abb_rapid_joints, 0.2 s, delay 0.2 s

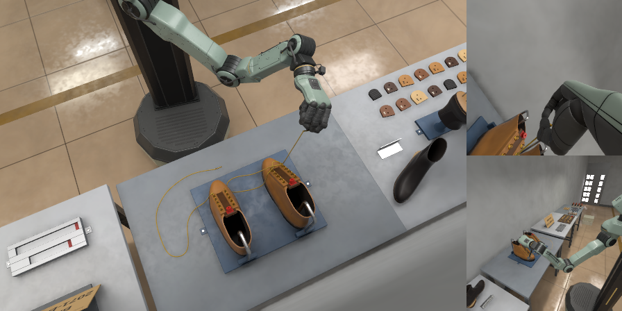R joints -53 49 93 -61 -83 7, 666 421 291, 63 -37 -68, 78 24 58, 0, tips 22 47 129, 25 65 131, 8 54 76, -13 51 68. Torso joints 460. Camera 1082 100 1236, -38 8 -92, 23 97 -2
MoveAbsJ [-53.0,49.5,92.5,-60.7,-82.5,6.6], vmax, fine, tool0;
g_MoveTo 0.0;
Set_thumb [21.8,47.5,129.3];
Set_index [24.8,64.6,131.3];
Set_middle [8.5,53.8,75.9];
Set_ring [-13.4,51.4,67.6];
Set_torso [460.0];

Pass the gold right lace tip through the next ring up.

MoveAbsJ [-53.7,59.8,89.1,-60.4,-84.5,3.5], vmax, fine, tool0;
Set_thumb [23.2,54.8,125.6];
Set_index [26.1,56.9,127.0];
Set_middle [8.5,53.8,75.8];
Set_ring [-13.4,50.5,68.1];
